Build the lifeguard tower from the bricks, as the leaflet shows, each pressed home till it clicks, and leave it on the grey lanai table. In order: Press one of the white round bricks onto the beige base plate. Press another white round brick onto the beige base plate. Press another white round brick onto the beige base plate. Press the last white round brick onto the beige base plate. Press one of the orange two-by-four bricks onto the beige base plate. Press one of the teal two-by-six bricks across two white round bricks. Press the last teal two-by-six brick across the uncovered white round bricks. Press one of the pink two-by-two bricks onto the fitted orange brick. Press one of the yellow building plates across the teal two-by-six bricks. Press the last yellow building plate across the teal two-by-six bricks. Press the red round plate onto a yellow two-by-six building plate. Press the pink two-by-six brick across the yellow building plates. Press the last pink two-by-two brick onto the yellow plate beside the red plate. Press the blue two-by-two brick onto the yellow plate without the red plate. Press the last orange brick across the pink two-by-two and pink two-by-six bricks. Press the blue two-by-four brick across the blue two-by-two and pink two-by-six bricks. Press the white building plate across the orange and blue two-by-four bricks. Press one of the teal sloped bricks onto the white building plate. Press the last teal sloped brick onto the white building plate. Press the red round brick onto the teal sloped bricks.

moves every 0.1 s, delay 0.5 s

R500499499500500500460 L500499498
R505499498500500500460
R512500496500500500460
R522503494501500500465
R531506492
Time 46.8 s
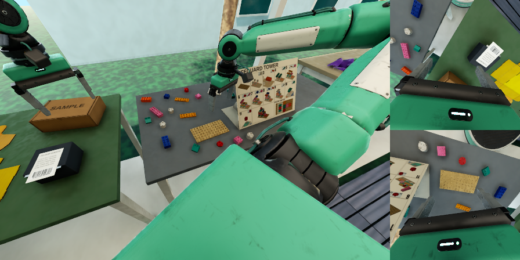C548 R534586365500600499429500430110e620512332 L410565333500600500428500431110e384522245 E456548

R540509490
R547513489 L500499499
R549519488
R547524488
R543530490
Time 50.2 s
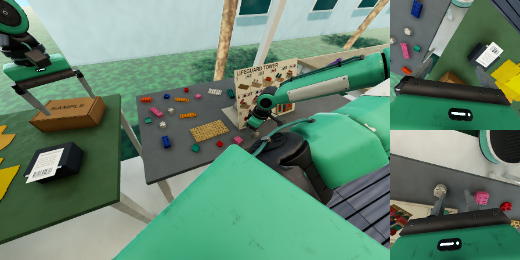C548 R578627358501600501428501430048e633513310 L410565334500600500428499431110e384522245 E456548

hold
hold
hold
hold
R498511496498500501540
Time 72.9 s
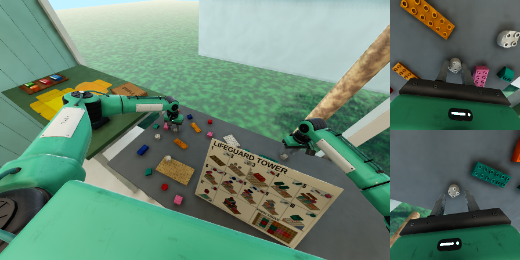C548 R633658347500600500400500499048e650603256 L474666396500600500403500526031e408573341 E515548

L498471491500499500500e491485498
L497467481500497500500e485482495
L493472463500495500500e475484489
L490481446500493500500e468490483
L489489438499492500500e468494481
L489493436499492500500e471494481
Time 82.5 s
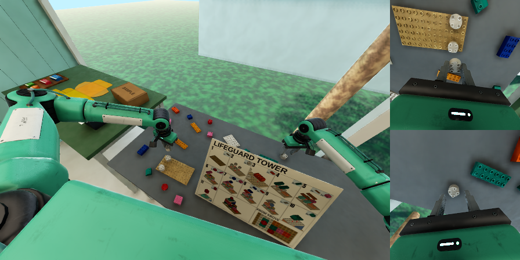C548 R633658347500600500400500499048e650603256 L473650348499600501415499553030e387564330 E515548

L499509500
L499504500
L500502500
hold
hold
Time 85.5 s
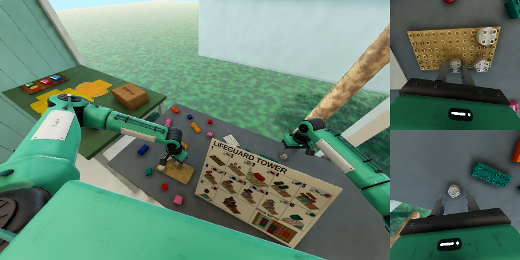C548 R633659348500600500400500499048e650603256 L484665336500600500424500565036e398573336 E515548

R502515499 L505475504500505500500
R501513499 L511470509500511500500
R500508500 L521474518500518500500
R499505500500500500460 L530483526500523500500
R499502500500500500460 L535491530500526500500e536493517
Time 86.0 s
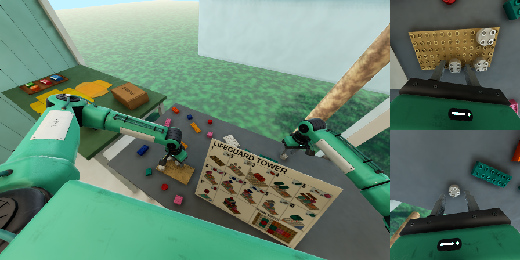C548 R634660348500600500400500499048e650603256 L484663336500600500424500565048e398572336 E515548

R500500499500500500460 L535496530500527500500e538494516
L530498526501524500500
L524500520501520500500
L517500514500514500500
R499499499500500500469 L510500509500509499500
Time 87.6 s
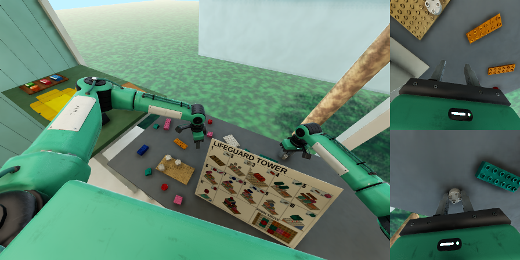C548 R634666348500600500400500499030e648605256 L509650358500600500484500599048e422563347 E515548

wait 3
R499491499 L491500501
R499482499 L482500504
R499470499 L471499507
R499461499 L463499509e473495491
R499451499e507481506 L454499512
R499445499 L447499514
R499442499 L444500514
R499444499 L445500513
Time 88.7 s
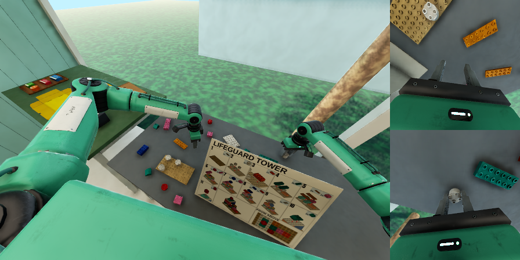C548 R634661347500600500400500499030e649604256 L504651359500600500484500599048e418563346 E515548

R500451499e504479510 L452499512
R499460499e506475508 L461499510
R500471499e504481506 L473499507
R500481499e503485504 L482499504
R500491499 L491499502
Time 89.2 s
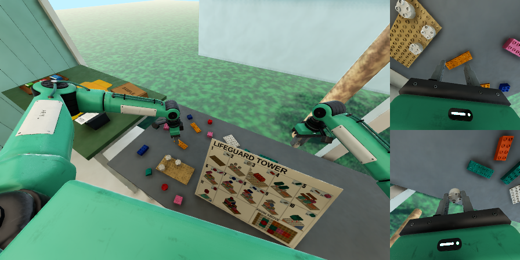C548 R634633348500600500400500499030e653595257 L477651367501600500484500599048e398561337 E515548

R500496499
hold
hold
hold
hold
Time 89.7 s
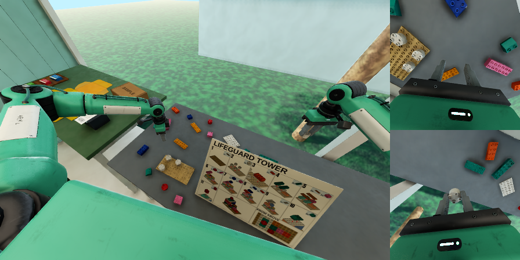C548 R634616348500600500400500499030e656584260 L461651371500600500484500599048e386560329 E515548

hold
L501499499
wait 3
B497502500
B489506499
B477512498
L497498497500500500500 B465518498
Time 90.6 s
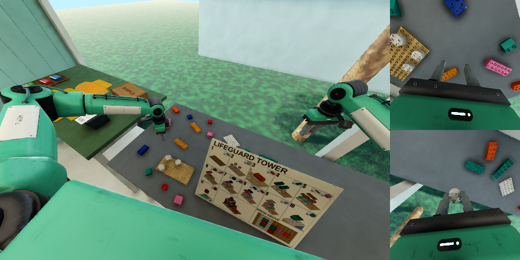C548 R634616348500600500400500499030e656583260 L461651371500600500484500599048e385560329 E515548

B456524498
B450527498
B448528497
B448528497
B451527497
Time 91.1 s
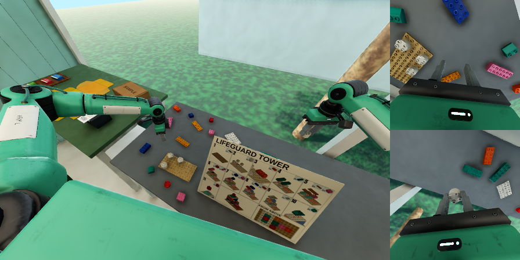C548 R633617347499600499400499499030e657583260 L460651370500600500484500599048e385560328 E515548

B456524498
B465519498
L501500500 B475513499
B487506499
hold
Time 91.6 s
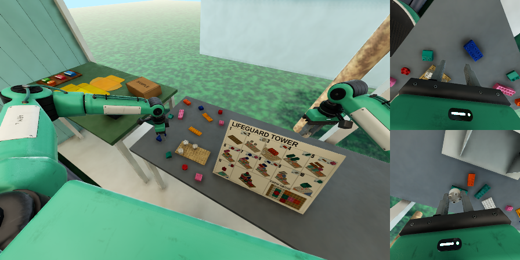C548 R634616348500600500400500499030e659583263 L461651371500600500484500599048e388560331 E515548

hold
hold
hold
hold
hold
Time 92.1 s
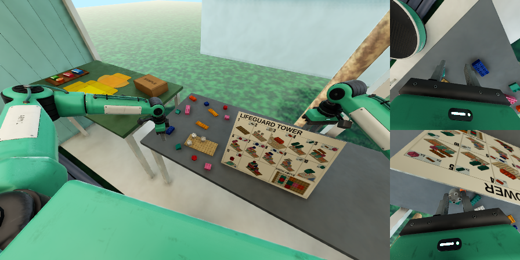C548 R634616348500600500400500499030e657583262 L462651372500600500484500599048e387560330 E515548

hold
R499499500
R493497503
R484496508500499500500e495494513
R474494514500497500500e492490521 L499499499
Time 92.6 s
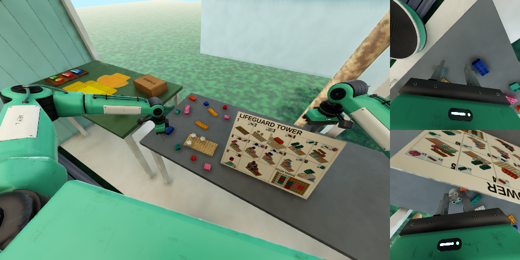C548 R634616348500600500400500499030e657583260 L461651371500600500484500599048e386560329 E515548

R466492520500496500500e487491528
R457491525500495500500e482488535
R450490529501494500500e476489540
R448490530501494500500e470493543
R448490530501494500500e466494543
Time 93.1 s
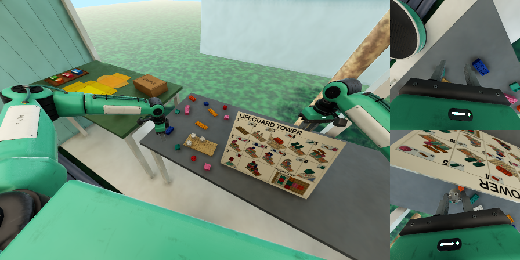C548 R629616350500600500400500498030e655582263 L461651371500600500484500599048e385560329 E515548

R448491530501493500500
R447493528500493500500
R447494527500492500500
R447496525501491500500
R446499522501490500500
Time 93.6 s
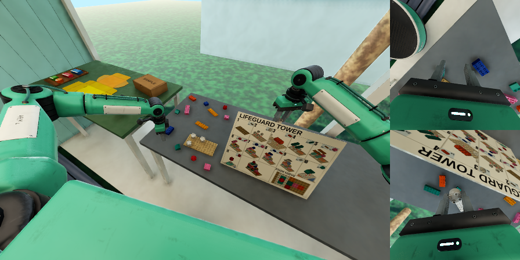C548 R604611365500600499401500487030e645577281 L461651371500600500484500599048e386560328 E515548

R445503518501489500500e457494526
R444508510501488500500
R446514502500488500500
R449521492500488500500
R451526484500488500500
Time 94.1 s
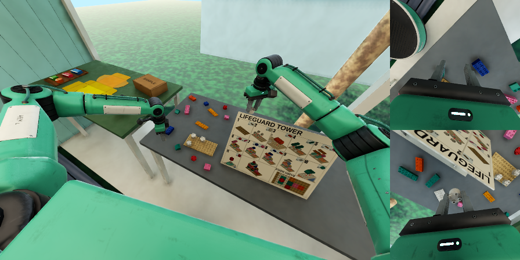C548 R575608381500600499404500472030e623574301 L461651371500600500484500599048e386560328 E515548

R455530477500489500500
R459532473500490501500
R462535471500491501500e489521498
R464538470500492500500
R467541470500493500500
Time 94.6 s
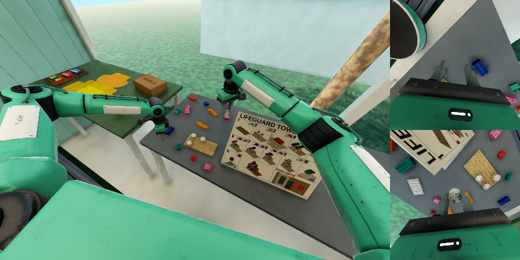C548 R545617382501600499413500451030e604575311 L461651371500600500484500599048e386560328 E515548

R470542473500494501500
R477542479500495500500
R484540485500497500500
R492533491
R498525496
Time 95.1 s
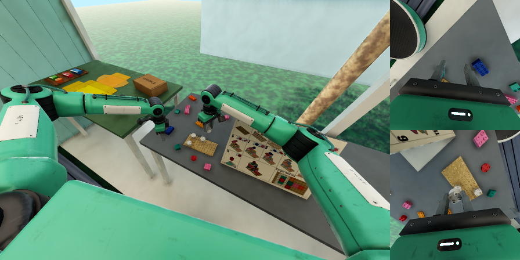C548 R523636368501600500423500437030e596587310 L461650371500600500484500599048e386560328 E515548

R501516498
R501509499500499500500
R501504500
hold
hold
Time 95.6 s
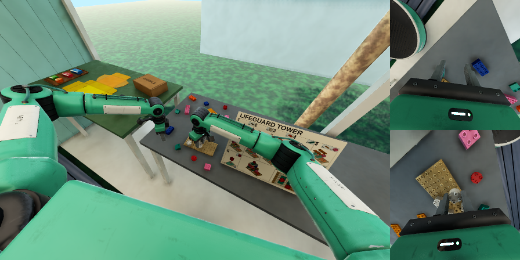C548 R513657359500600499427500432030e590599307 L461650371500600500484500599048e386560328 E515548

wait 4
R501499498
hold
hold
R501499499
hold
hold
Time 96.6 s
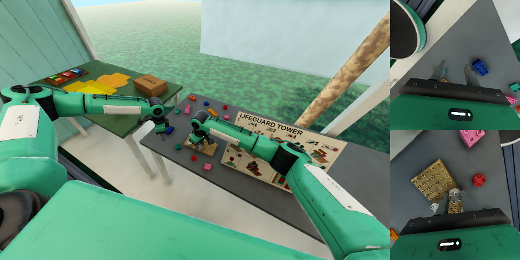C548 R513661359500600499427500431030e589602306 L461651371500600500484500599048e386560328 E515548

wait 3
R498500501501501500500
R496501503
R496501503500501500500
R498501501
R500502500
R500503500
R499503500e497498501
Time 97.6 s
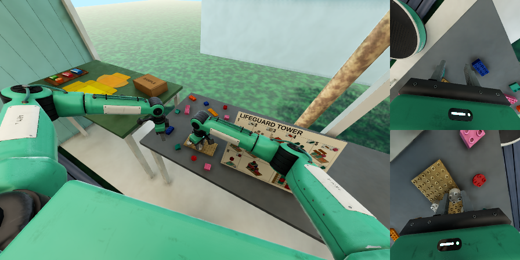C548 R513661360500600500427500432030e589602306 L461650371500600500484500599048e386560328 E515548

R499504501
R500505501
R501509499
R501511499
R501511499
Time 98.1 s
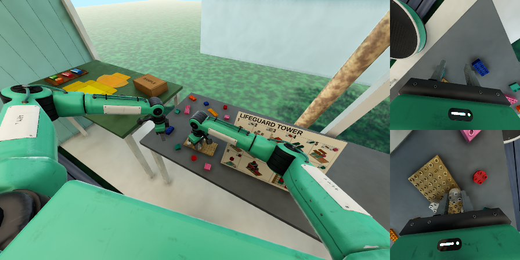C548 R512663361500600500426500433030e587602306 L461650371500600500484500599048e386560328 E515548

hold
hold
R501505499
R501500499500500500518
R501499499
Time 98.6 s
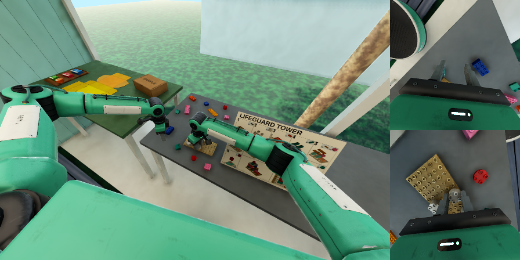C548 R511665362500600500426500432030e586602307 L461651371500600500484500599048e386560329 E515548

hold
hold
R501497498
R501491499
R502481499
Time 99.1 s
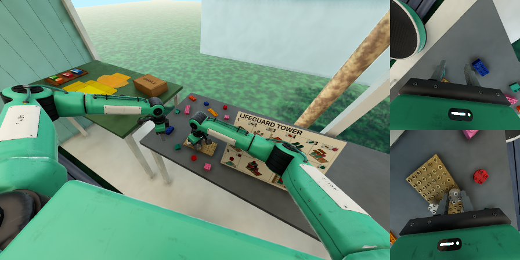C548 R511664362500600499426499432031e586602307 L461651371500600500484500599048e386560329 E515548

R505470495
R510463490500500500532
R523464479e531488497
R537470469e544492490
R545478463e551497482
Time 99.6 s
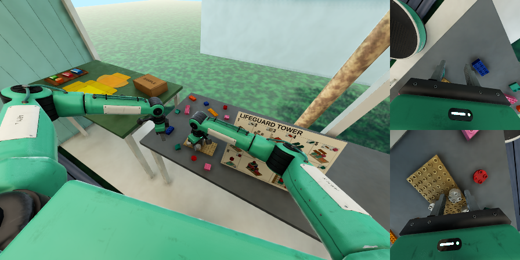C548 R511663361500600499426500432048e586602307 L461650371500600500484500599048e386560328 E515548

R547487460e551500477
R548494459
R548497459
R548499458
R548501458
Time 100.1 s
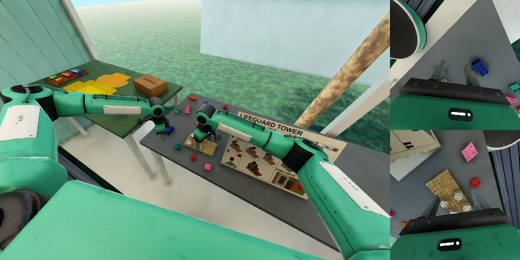C548 R521646353500600500426500432080e601596305 L461651371500600500484500599048e386560328 E515548

R548504459
R548505459
R548506459
R548507459
R548507460e537483442
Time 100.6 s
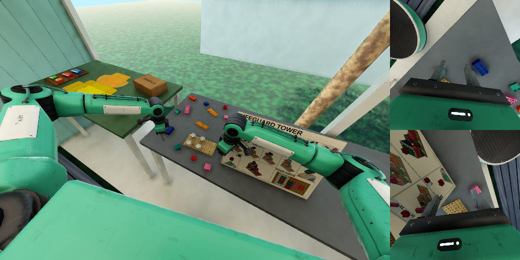C548 R547642332500600500426500432080e629597289 L461651371500600500484500599048e386560328 E515548

R548508460
R547508460
R545509460499500500500
R540508465
R533507472
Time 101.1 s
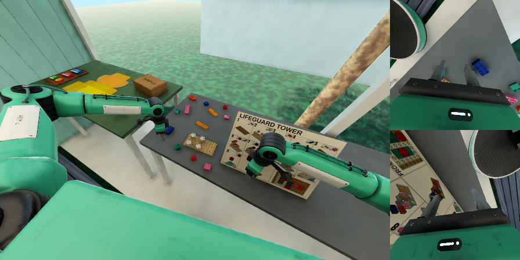C548 R573645311500600500426500432080e652594262 L461651371500600500484500599048e386560329 E515548

R523505480
R515504487
R507502493
R502500497
hold
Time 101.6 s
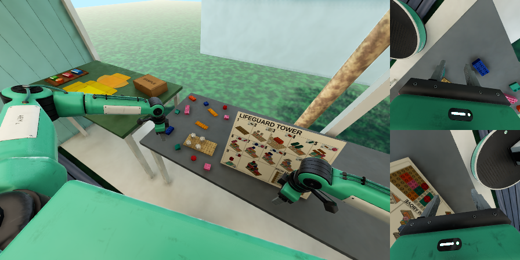C548 R598649290500600500426500432080e666581228 L461651371500600500484500599048e385560329 E515548

hold
hold
hold
R499500500
hold
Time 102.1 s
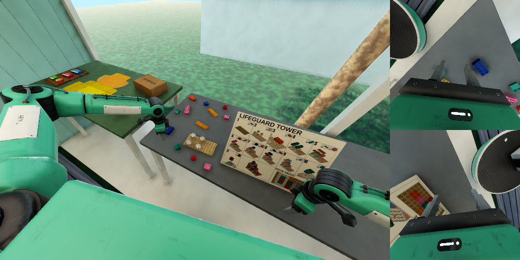C548 R605651284500600500426500432080e667576218 L461651371500600500484500599048e386560329 E515548

R499499500
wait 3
B505495496
B513487490
B521478484
B529470478
B535463472
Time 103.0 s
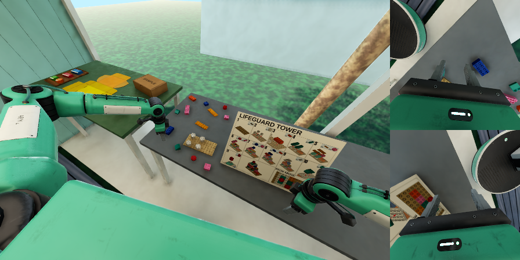C548 R605651284500600500426500432080e667576218 L461651371500600500484500599048e386560329 E515548

B540458468
B542456466
B543455466
B542455466
B539458468
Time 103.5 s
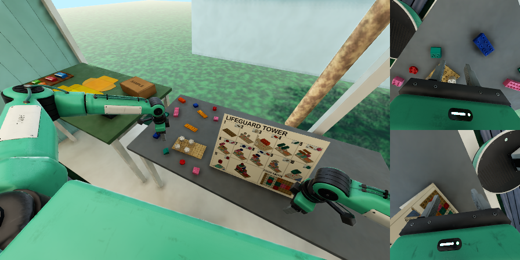C548 R606651285501600500426500432080e666576219 L462651372500600500484500599048e383560327 E515548

B535464472
B529470478
B521478483
B512487490
hold
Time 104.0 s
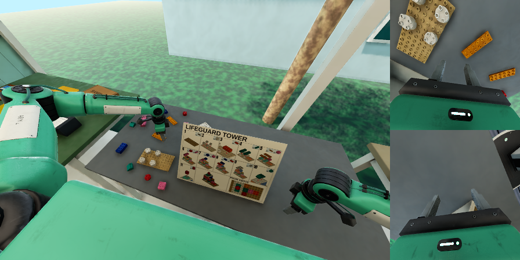C548 R605651284500600499426500432080e664576218 L461651371500600500484500599048e381560325 E515548

hold
hold
hold
hold
hold
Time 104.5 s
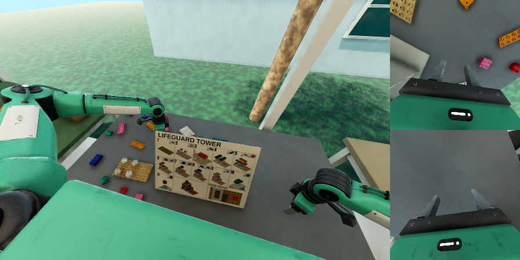C548 R604652284500600499426500432080e666576218 L460651371499600500484500599048e384560328 E515548

hold
hold
L508498498
L518498497
L529497495
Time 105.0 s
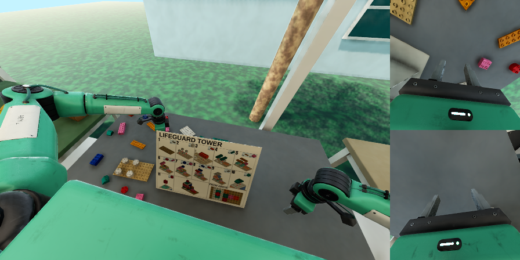C548 R605651284500600500426500432080e667576218 L461651371500600500484500599048e385560329 E515548

L539496493
L549496492e537501523
L555496491e545500525
L559496491500501500500e547503523
L559497490e551505521
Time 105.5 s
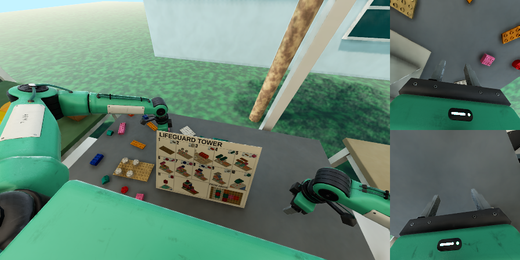C548 R605651284500600500426500432080e667576218 L466650371500600500484500599048e388560331 E515548

L559499490e552505518
L558500490e554506515
L558503490e553509511
L557506491e555509508
L549510492
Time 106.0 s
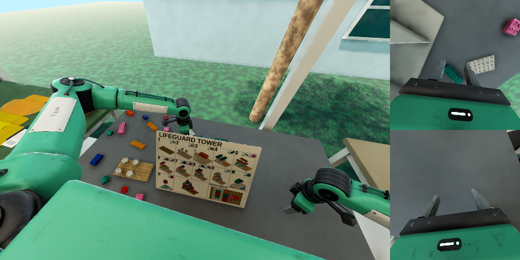C548 R605651284500600500426500432080e667576218 L495649366500600500485500599048e408561342 E515548

L538514494
L522516497
L508517498
L501512499
L499505499
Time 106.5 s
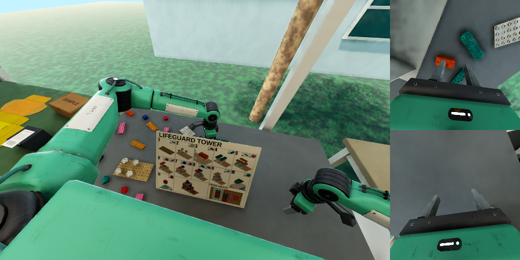C548 R605652284500600500426500432080e667576218 L527651362499600500485500599048e437565350 E515548

L499501500
hold
hold
hold
hold
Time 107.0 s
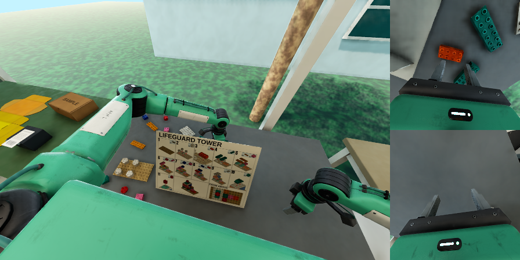C548 R605651284500600500426500432080e667576218 L536659360500600500485500599048e449571350 E515548

hold
L498499499
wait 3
L499498499500506500500
L498498499500513500500
L497498498500521500500e499496500
L496499497500528500500
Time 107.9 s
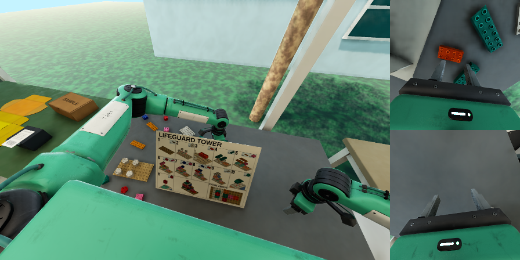C548 R605651284500600500426500432080e667576218 L536659361500600500485500599048e449571350 E515548

L496498496500534499500
L495499494500539500500e499495501
L495498495501542500500
L495498495500543500500
L495498495500542500500
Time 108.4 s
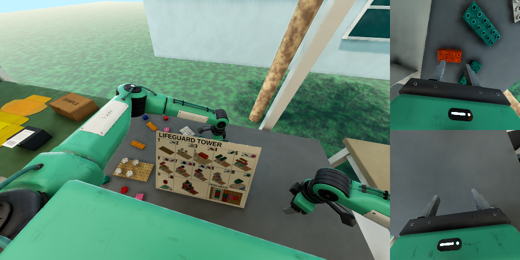C548 R605652284500600500426500432080e667576218 L535659360500600500509500600048e449571350 E515548

L495499495500541500500e498498500
L496500496500537500500e499497500
L497501496500531500500e499498500
L497501497500523500500e499500500
L498501498500516500500
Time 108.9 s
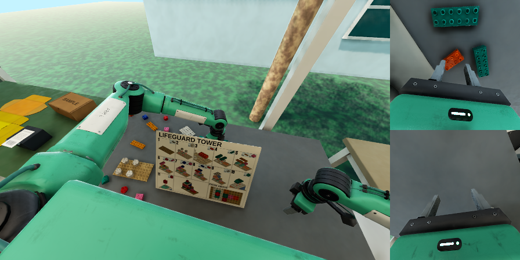C548 R605651284500600500426500432080e667576218 L533658358500600500576500565048e447568350 E515548

L498501499500509500500
L499501499500504500500
hold
hold
hold
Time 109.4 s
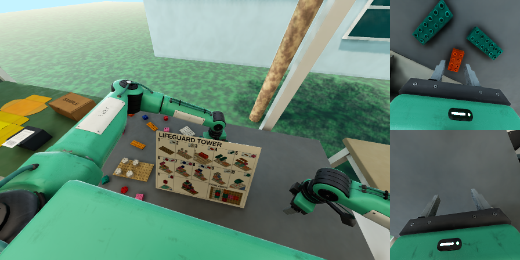C548 R605652284500600500426500432080e667576218 L532659356500600500599500513048e446567350 E515548

L499507499500501499500
L499514500
L499514500500501500500
L499509499e506502500
L499506499e504501500
L499503500
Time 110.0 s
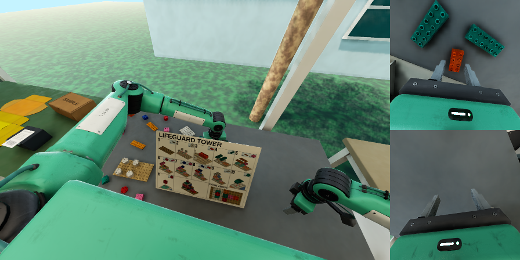C548 R605652284500600500426500432080e667576218 L532660356500600500600500507048e446568350 E515548

hold
hold
L499499499500500500460
L499499499500500500460
L499499499500500500460
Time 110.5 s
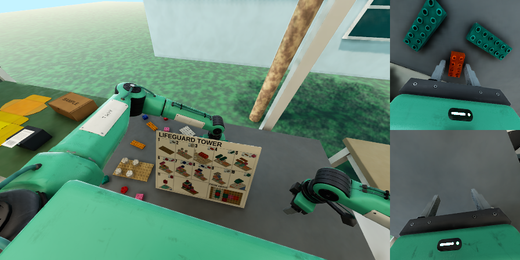C548 R605651284500600500426500432080e667576218 L531666356500600500600500505048e447570350 E515548

L499499499501500500490
L499499500501500499490
L499499500500500499490
hold
hold
